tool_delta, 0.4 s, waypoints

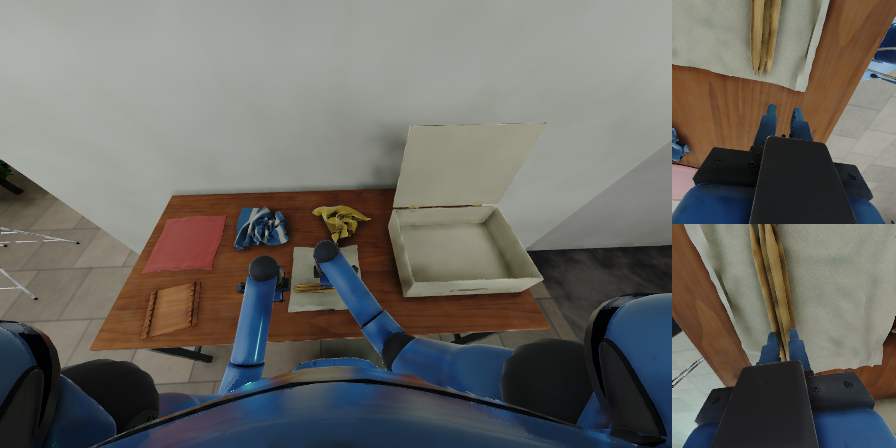R -29 802 325, 0 100 0, -4 0 100, 17. L -190 769 265, 0 100 4, 5 4 -100, 23. Base. Camera 858, 0 80 60, 100 0 0

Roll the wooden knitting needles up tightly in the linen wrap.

R464470496500500500503 L530509513498500500500 B500500500
